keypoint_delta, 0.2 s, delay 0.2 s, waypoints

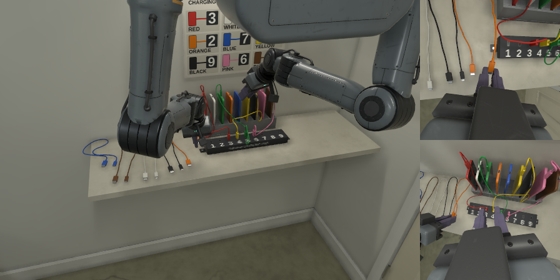R 133 499 1036, -36 79 50, 81 0 58, 21. L -31 645 944, 8 92 38, 99 -12 7, 11. Base. Camera 1514, 1 56 83, 100 -1 0

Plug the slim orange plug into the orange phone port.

R500500500 L483499477520443570542442581 B500500500
